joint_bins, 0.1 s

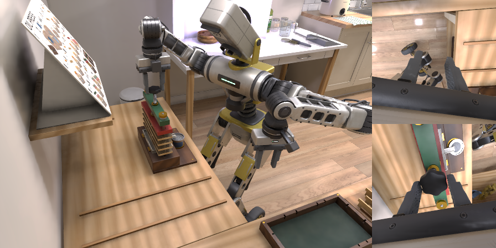R joints 131 21 -102 77 -54 102 -11, 440 -88 1101, 1 1 -100, -92 39 0, 46. L joints 131 75 -112 112 -73 103 -92, 360 351 973, 0 0 -100, 77 -64 0, 41. Torso joints 301. Base. Camera 980 615 1539, -59 -58 -56, -71 70 2

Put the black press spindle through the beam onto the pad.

127 128 128 129 127 127 129 85 128 128 128 128 128 128 128 94 128 128 128 128
